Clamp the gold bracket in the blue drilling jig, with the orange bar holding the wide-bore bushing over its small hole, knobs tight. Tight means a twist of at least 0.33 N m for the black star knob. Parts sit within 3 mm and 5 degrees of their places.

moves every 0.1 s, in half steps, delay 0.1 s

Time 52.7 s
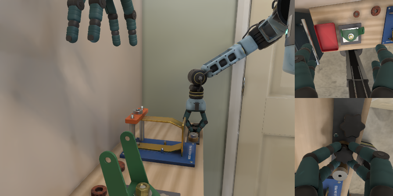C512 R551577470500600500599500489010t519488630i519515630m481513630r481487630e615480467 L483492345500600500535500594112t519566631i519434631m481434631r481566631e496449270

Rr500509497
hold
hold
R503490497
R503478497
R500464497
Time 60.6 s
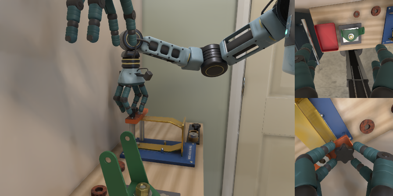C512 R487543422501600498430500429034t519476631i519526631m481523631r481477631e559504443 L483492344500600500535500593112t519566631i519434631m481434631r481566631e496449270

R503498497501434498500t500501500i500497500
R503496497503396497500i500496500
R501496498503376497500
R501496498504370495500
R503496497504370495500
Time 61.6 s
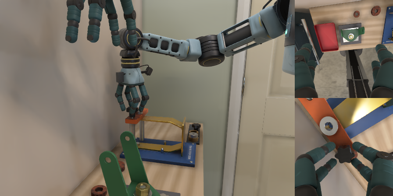C512 R488543422501600507582503443030t519477631i519523631m481523631r481478631e558495448 L483492344500600500535500594112t519566631i519434631m481434631r481566631e496449270

R503496500503370497500
R504496498501370498500
R503496500501370498500e511492512
R504498498501370498500
R503498500503370500500
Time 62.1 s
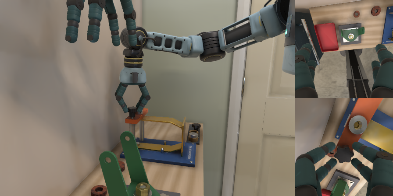C512 R488542422495600507592502540030t519477631i519523631m481523631r481478631e560492451 L483492344500600500535500594112t519566631i519434631m481434631r481566631e496449270

R503498500503370500500
R503498500503370500500
R504498501503370500500
R504500501503370500500
R502498501503370500500
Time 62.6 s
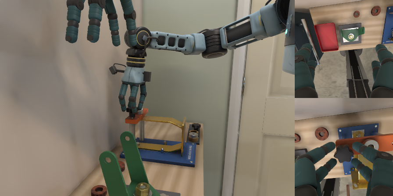C512 R488542422491600502515500599030t519477631i519523631m481523631r481478631e562489455 L483492344500600500535500594112t519566631i519434631m481434631r481566631e496449270

R502498501503370500500
R502500501503370500500
R502498501503370500500
R500498500503370500500
R501500498504370498500
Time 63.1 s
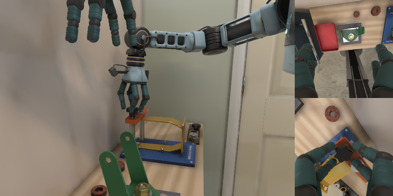C512 R488542422493600495424498565030t519477631i519523631m481523631r481478631e562486455 L483492344500600500535500594112t519566631i519434631m481434631r481566631e496449270

R501498498503390500500t500505500i500496500m500496500r500504500
R503498500503430500500
R503498500502468501500t500505500i500496500m500496500r500504500
Rt500505500i500496500m500496500r500504500
R503500500500498500500t500499500i500496500m500496500r500504500
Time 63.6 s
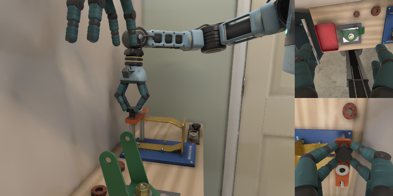C512 R488542422496600494402497519020t519482631i519519631m481518631r481482631e561485455 L483492344500600500535500593112t519566631i519434631m481434631r481566631e496449270

Ri500496500m500496500r500504500
Ri500501500m500496500r500504500
Ri500501500m500496500r500504500
R503498500499524502500m500496500r500499500
R503498500499568502500m500495500
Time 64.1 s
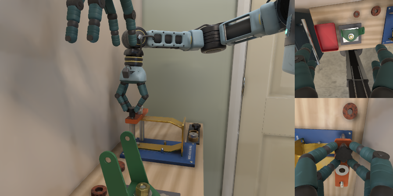C512 R488542422496600494403497522021t519481631i519518631m481514631r481486631e561485455 L483492344500600500535500594112t519566631i519434631m481434631r481566631e496449270

R503498497497606500500t500502499i500497499m500498499r500503499
R504500498497626500500t500506498i500491497m500492497r500510497
R503500497496630502500t500510497i500485495m500487494r500516494
R503498497496632502500t500510497i500484494m500485493r500517493
R503498497496632502500i500484494m500485493
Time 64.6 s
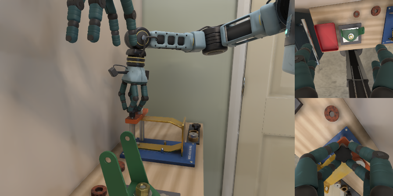C512 R488542422491600498458499591014t519485630i519515630m481511630r481487630e563487455 L483492344500600500535500593112t519566631i519434631m481434631r481566631e496449270

R500498497497632500500r500517493
R500498497497632500500r500516493
R500498497499632502500
R500498497497632503500
R498498499497630503500
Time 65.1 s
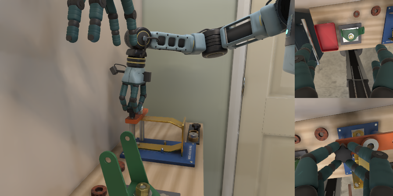C512 R488542422492600504555501583013t519485630i519514630m481510630r481488630e561490453 L483492344500600500535500594112t519566631i519434631m481434631r481566631e496449270

R498498499496630502500
R497498500497632500500
R497498500497632500500
R499498502499632502500
R499498502497632503500
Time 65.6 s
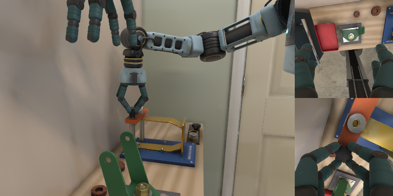C512 R488542421498600507600502497013t519486630i519514630m481510630r481488630e558493450 L483492344500600500535500594112t519566631i519434631m481434631r481566631e496449270

R500498503497632503500
R500498503496632502500e490522481
R500498503497632500500
R500498503497632500500
R502498504497632500500
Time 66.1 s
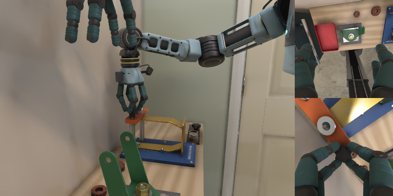C512 R488542421504600504550502413012t519486630i519514630m481510630r481488630e557497446 L483492344500600500535500594112t519566631i519434631m481434631r481566631e496449270

R502498504496632502500
R503498503497632503500e504508498
R503498503499632502500t500503499i500493497m500493497r500508497
R503498503497632500500t500500501i500501500m500501500r500501500
R503498503496606502500t500498500i500502500m500502500r500498500
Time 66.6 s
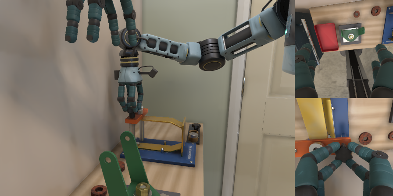C512 R487542422504600497451500413014t520485630i519516630m481512631r481488631e558500445 L483492344500600500535500594112t519566631i519434631m481434631r481566631e496449270

R504498501499564502500t500496500i500503500m500504500r500496500
Rt499493500i500506500m500509500r500491500
Rt499491501i500507500m500511500r500490500
Rt499496501i500506501m500510500r500491500
Rm500504500r500496500
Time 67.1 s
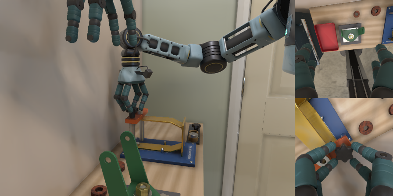C512 R488542422502600496429499430030t519477631i519523631m481523631r481478631e559502445 L483492344500600500535500594112t519566631i519434631m481434631r481566631e496449270

R501500498500474500500i500500501m500500501r500499500
R501500498500432500500i500499500m500499500r500501500
R501500498503394500500m500499500
R504498498503376500500
R504498498503370500500
